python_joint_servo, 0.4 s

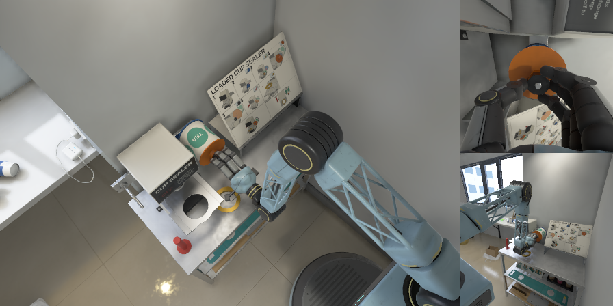R joints -5 63 8 118 6 -91 -7, 830 126 187, 100 5 0, 0 0 100, 34, tips 0 -26 175, 30 15 175, 0 31 178, -30 14 174. Torso joints 637. Base. Camera 358 380 1281, 38 -24 -89, -65 -76 -7
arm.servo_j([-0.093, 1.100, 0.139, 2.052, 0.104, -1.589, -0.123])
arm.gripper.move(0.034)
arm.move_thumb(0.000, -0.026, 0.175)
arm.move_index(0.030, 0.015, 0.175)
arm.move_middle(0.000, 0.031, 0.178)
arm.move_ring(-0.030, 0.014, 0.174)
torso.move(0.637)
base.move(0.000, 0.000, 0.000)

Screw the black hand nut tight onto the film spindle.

arm.servo_j([0.062, 1.125, 0.309, 2.056, 0.023, -1.598, 0.266])
arm.gripper.move(0.021)
arm.move_thumb(0.000, 0.000, 0.164)
arm.move_index(0.030, 0.012, 0.174)
arm.move_middle(0.000, 0.010, 0.172)
arm.move_ring(-0.030, 0.010, 0.174)
